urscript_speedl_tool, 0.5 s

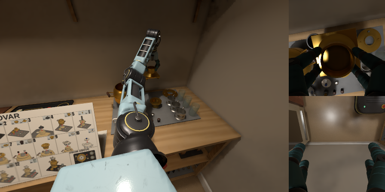R 372 252 -498, 0 100 0, -21 0 98, 112, tips 19 -66 131, 19 66 131, -19 66 131, -19 -66 131. L 51 257 715, 0 96 27, 100 -1 2, 53, tips 19 34 130, 19 -35 131, -19 -34 131, -19 34 131. Base. Head 78 36. Camera 1337, 0 59 81, 100 0 0

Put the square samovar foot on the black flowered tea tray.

speedl(in_tool([0.001, 0.000, 0.000, 0.00, 0.00, 0.00]), a=5) # right
rq_move(0) # right
set_thumb([0.000, 0.000, 0.000]) # right
set_index([0.000, 0.000, 0.000]) # right
set_middle([0.000, 0.000, 0.000]) # right
set_ring([0.000, 0.000, 0.000]) # right
speedl(in_tool([-0.091, -0.199, -0.061, -0.02, -0.01, 0.12]), a=5) # left
rq_move(169) # left
set_thumb([0.000, 0.000, 0.000]) # left
set_index([0.000, 0.000, 0.000]) # left
set_middle([0.000, 0.000, 0.000]) # left
set_ring([0.000, 0.000, 0.000]) # left
set_base([0.000, 0.000, 0.000])
set_head([0.00, 0.00])
